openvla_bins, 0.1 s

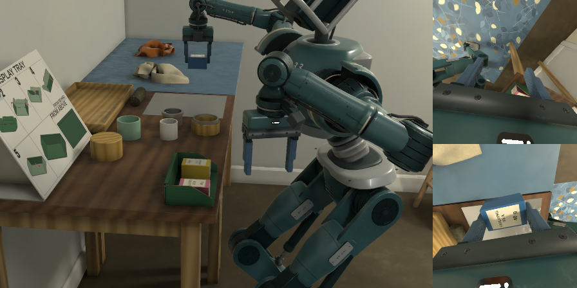R -69 -312 2211, -3 92 39, 100 2 3, 69. L 108 47 1242, -3 93 38, -97 6 -23, 79. Base. Camera 668, 3 -93 -37

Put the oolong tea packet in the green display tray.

125 135 111 128 128 128 138 128 128 128 128 128 128 183 128 128 128
